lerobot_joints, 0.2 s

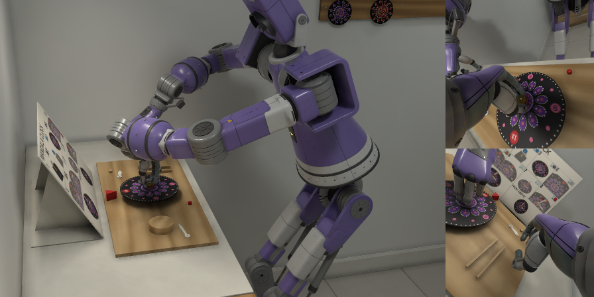R joints 48 74 -41 122 49 -52 35, 449 -277 86, 0 0 -100, 97 26 0, 13, tips 17 27 106, 17 67 108, 6 44 74, -10 40 66. L joints 93 6 -81 58 105 -81 -88, 467 -76 57, 0 1 -100, 71 71 0, 20, tips 14 -28 124, 24 -63 126, 6 -63 125, -10 -43 56. Torso joints 443. Base. Camera 727 1611 921, -26 -88 -40, -96 27 3
{"right_j1.pos": 47.7, "right_j2.pos": 74.5, "right_j3.pos": -40.6, "right_j4.pos": 122.4, "right_j5.pos": 48.6, "right_j6.pos": -52.1, "right_j7.pos": 34.8, "right_grip.pos": 13, "right_thumb_x.pos": 17.3, "right_thumb_y.pos": 27.3, "right_thumb_z.pos": 106.1, "right_index_x.pos": 17.3, "right_index_y.pos": 66.9, "right_index_z.pos": 107.6, "right_middle_x.pos": 6.4, "right_middle_y.pos": 43.6, "right_middle_z.pos": 74.2, "right_ring_x.pos": -9.8, "right_ring_y.pos": 40.2, "right_ring_z.pos": 66.1, "left_j1.pos": 92.7, "left_j2.pos": 5.6, "left_j3.pos": -81.1, "left_j4.pos": 58.0, "left_j5.pos": 105.0, "left_j6.pos": -81.1, "left_j7.pos": -87.9, "left_grip.pos": 21, "left_thumb_x.pos": 14.2, "left_thumb_y.pos": -28.0, "left_thumb_z.pos": 124.3, "left_index_x.pos": 23.7, "left_index_y.pos": -63.1, "left_index_z.pos": 125.6, "left_middle_x.pos": 5.9, "left_middle_y.pos": -63.4, "left_middle_z.pos": 125.1, "left_ring_x.pos": -9.9, "left_ring_y.pos": -42.9, "left_ring_z.pos": 55.9, "t1.pos": 442.6, "forward.pos": 0.0, "left.pos": 0.0, "turn_left.pos": 0.0}

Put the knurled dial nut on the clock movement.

{"right_j1.pos": 47.7, "right_j2.pos": 74.4, "right_j3.pos": -40.6, "right_j4.pos": 122.4, "right_j5.pos": 48.6, "right_j6.pos": -52.1, "right_j7.pos": 34.9, "right_grip.pos": 14, "right_thumb_x.pos": 17.0, "right_thumb_y.pos": 26.8, "right_thumb_z.pos": 106.6, "right_index_x.pos": 16.9, "right_index_y.pos": 66.9, "right_index_z.pos": 107.6, "right_middle_x.pos": 6.3, "right_middle_y.pos": 43.7, "right_middle_z.pos": 74.9, "right_ring_x.pos": -9.8, "right_ring_y.pos": 40.2, "right_ring_z.pos": 66.7, "left_j1.pos": 91.0, "left_j2.pos": 15.3, "left_j3.pos": -82.1, "left_j4.pos": 74.8, "left_j5.pos": 98.9, "left_j6.pos": -64.1, "left_j7.pos": -59.5, "left_grip.pos": 25, "left_thumb_x.pos": 15.3, "left_thumb_y.pos": -26.0, "left_thumb_z.pos": 124.3, "left_index_x.pos": 23.7, "left_index_y.pos": -66.1, "left_index_z.pos": 125.6, "left_middle_x.pos": 5.9, "left_middle_y.pos": -65.4, "left_middle_z.pos": 125.1, "left_ring_x.pos": -9.9, "left_ring_y.pos": -43.0, "left_ring_z.pos": 55.9, "t1.pos": 442.7, "forward.pos": 0.0, "left.pos": -0.1, "turn_left.pos": 0.0}
